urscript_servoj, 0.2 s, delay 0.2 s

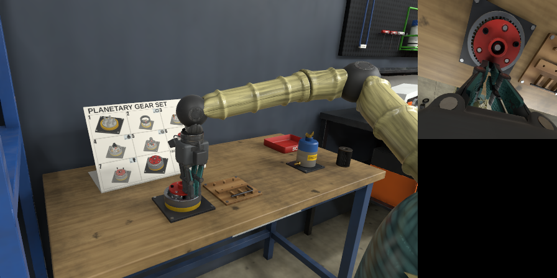R joints 120 30 68 105 -66 -79 -112, 690 -23 81, 1 0 -100, 0 -100 0, 8. Torso joints 470. Base. Camera 66 376 473, 77 -56 -31, -58 -81 3
servoj([2.0997, 0.5178, 1.1945, 1.8382, -1.1582, -1.3723, -1.9483])
rq_move(237)
set_torso([0.470])
set_base([0.000, 0.000, 0.0000])

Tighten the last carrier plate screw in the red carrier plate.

servoj([2.1785, 0.4509, 1.0863, 1.8041, -1.0706, -1.2887, -1.1411])
rq_move(214)
set_torso([0.469])
set_base([0.000, 0.000, -0.0001])
